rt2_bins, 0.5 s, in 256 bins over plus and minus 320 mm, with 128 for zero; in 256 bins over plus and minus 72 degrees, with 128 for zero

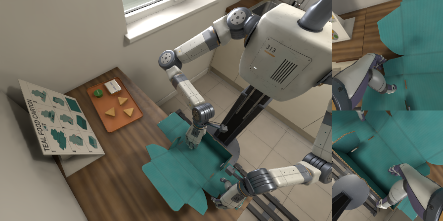R 382 -52 927, -51 -3 -86, 84 22 -50, 96, tips 16 -9 123, 21 106 124, 4 106 125, -13 107 121, -28 104 102. L 509 166 927, -21 -38 -90, -90 -29 33, 67, tips 15 -6 124, 21 -88 126, 4 -88 125, -12 -88 122, -28 -89 109. Base. Camera 777 64 1724, -39 -37 -84, -74 68 4

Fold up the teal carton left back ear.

0 128 128 128 128 128 128 0 128 128 128 128 128 128 128 128 128 128 128 128 128 128 128 112 118 139 129 129 121 78 128 128 128 128 128 128 128 128 128 128 128 128 128 128 128 128 128 128
